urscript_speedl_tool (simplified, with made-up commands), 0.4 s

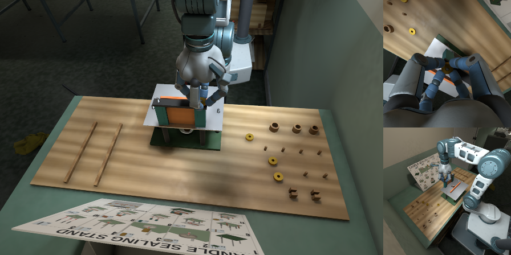R 2 420 423, 0 100 0, -96 0 28, 21, tips 0 -19 156, 20 0 157, 0 20 157, -20 0 157. Base. Camera 1500, -4 78 62, 100 6 0

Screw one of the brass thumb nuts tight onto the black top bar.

speedl(in_tool([0.000, 0.000, 0.000, 0.00, 0.00, 0.00]), a=5)
rq_move(197)
set_thumb([0.000, -0.021, 0.004])
set_index([0.021, 0.000, 0.002])
set_middle([0.000, 0.021, 0.001])
set_ring([-0.021, 0.000, 0.002])
set_base([0.000, 0.000, 0.000])
